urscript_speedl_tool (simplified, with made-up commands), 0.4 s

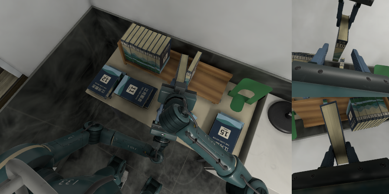R 82 558 277, 19 60 78, -96 -7 28, 30. L 56 663 217, 28 -53 80, 96 8 -28, 62. Base. Camera 1695, -6 92 38, 100 7 0

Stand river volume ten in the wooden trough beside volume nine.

right: speedl(in_tool([0.000, 0.000, 0.001, -0.01, 0.01, 0.01]), a=5)
right: rq_move(255)
left: speedl(in_tool([0.002, 0.000, 0.117, 0.01, -0.03, -0.01]), a=5)
left: rq_move(112)
set_base([0.000, 0.000, 0.000])
